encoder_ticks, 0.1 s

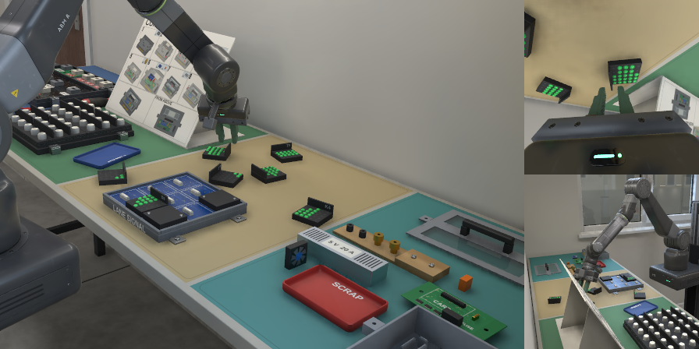R joints -5 53 74 28 25 135, 719 50 871, 47 24 -85, -47 88 0, 22. Torso joints 470. Base. Camera -304 -827 1327, 74 56 -38, 62 -79 5
1986,2656,2895,2368,2332,3580,22,470,0,0,2048

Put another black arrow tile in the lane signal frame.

1987,2674,2891,2384,2320,3561,22,470,0,0,2048
